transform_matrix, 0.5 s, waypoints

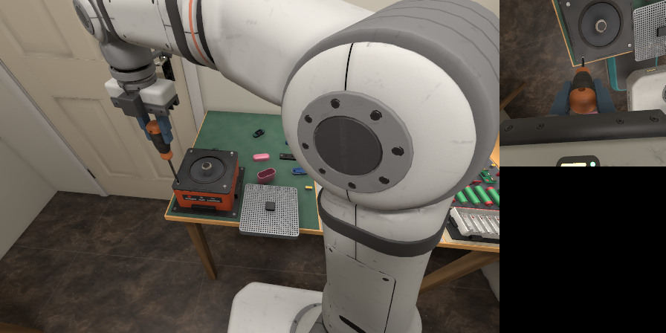R 341 403 269, 0 0 -100, -14 -99 0, 31. Base. Head 8 48. Camera 1 161 580, 66 9 -74, 14 -99 0
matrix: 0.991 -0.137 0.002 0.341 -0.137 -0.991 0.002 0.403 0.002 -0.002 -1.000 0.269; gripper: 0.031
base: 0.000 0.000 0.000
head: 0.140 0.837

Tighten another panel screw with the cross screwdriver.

matrix: 0.256 -0.967 0.002 0.344 -0.967 -0.256 -0.001 0.406 0.001 -0.002 -1.000 0.265; gripper: 0.022
